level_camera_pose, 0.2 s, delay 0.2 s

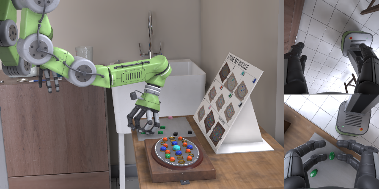R -30 530 1640, -32 91 -27, -65 0 76, 22, tips 18 -19 131, 18 19 130, -18 19 130, -18 -19 130. L -459 455 2163, 0 100 0, 48 0 -88, 126, tips 18 74 147, 18 -74 147, -18 -74 147, -18 74 147. Base. Camera 541, -1 23 97, 100 4 0
R492632660468591473435500576022t500500500i500500500m500500500r500500500 L385614791500600500548500412126t500500500i500500500m500500500r500500500 B500500500

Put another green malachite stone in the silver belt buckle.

R492633660468591473435500576008t500507500i500493500m500495501r500505500
